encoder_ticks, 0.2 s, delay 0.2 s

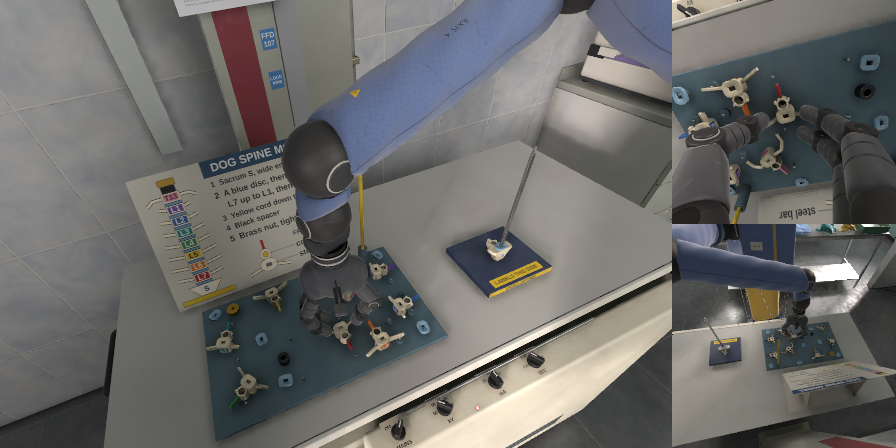R joints 106 14 -109 117 -70 7 122, 596 65 55, 0 -1 -100, 35 94 -1, 38, tips 0 -31 177, 15 29 178, -15 29 178. Torso joints 653. Base. Camera 264 183 616, 69 -27 -67, -44 -89 -9
3254,2204,803,3377,1252,2130,3436,38,0,-31,177,15,29,178,-15,29,178,653,0,0,2048

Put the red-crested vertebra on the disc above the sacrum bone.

3236,2199,793,3371,1256,2109,3436,38,0,-31,176,15,30,178,-15,30,178,654,0,0,2048
